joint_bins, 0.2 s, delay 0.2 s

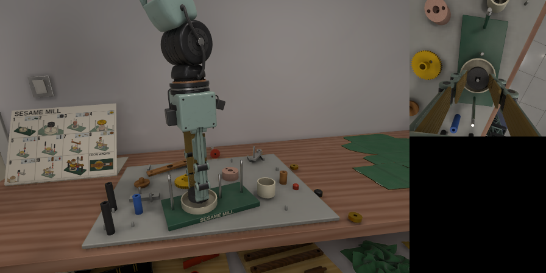R joints 58 36 118 0 25 19, 384 -562 81, 0 0 -100, -97 -23 0, 53. Torso joints 160. Base. Camera -128 -547 372, 95 -7 -30, -10 -99 -6

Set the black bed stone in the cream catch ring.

128 130 128 128 126 128 72 128 128 128 128
